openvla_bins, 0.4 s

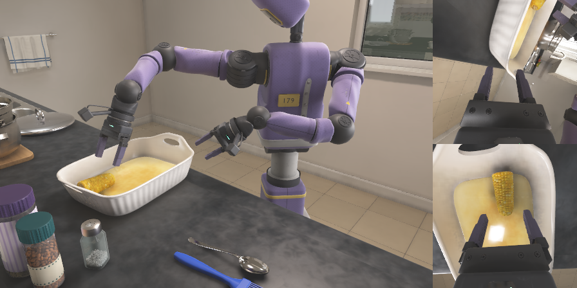R -283 34 861, -32 95 6, -81 -30 51, 62. L -34 14 939, -83 48 30, -55 -79 -26, 40. Camera 1366, -1 -92 -38

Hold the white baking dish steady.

128 128 128 128 128 128 232 107 140 136 128 127 130 131
